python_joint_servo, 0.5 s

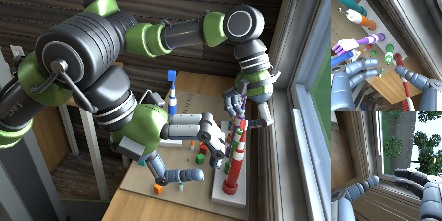R joints 10 -11 141 -1 -105 -3, 501 -300 341, 89 -15 -42, 43 -3 90, 29, tips 0 -24 129, 12 23 131, -12 23 131. L joints -23 28 81 19 -79 148, 616 -35 220, -4 7 -100, 55 -83 -8, 32, tips 0 25 130, 12 -24 131, -12 -24 131. Torso joints 763. Base. Camera 446 -545 623, -4 80 -60, 100 5 1
right.servo_j([0.183, -0.189, 2.456, -0.022, -1.831, -0.050])
right.gripper.move(0.029)
right.move_thumb(0.000, -0.024, 0.129)
right.move_index(0.012, 0.023, 0.131)
right.move_middle(-0.012, 0.023, 0.131)
left.servo_j([-0.401, 0.491, 1.416, 0.323, -1.377, 2.577])
left.gripper.move(0.032)
left.move_thumb(0.000, 0.025, 0.130)
left.move_index(0.012, -0.024, 0.131)
left.move_middle(-0.012, -0.024, 0.131)
torso.move(0.763)
base.move(0.000, 0.000, 0.000)

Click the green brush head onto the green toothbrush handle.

right.gripper.move(0.030)
right.move_thumb(0.000, -0.024, 0.130)
left.servo_j([-0.268, 0.292, 1.741, 0.433, -1.531, 2.467])
left.move_middle(-0.012, -0.024, 0.130)
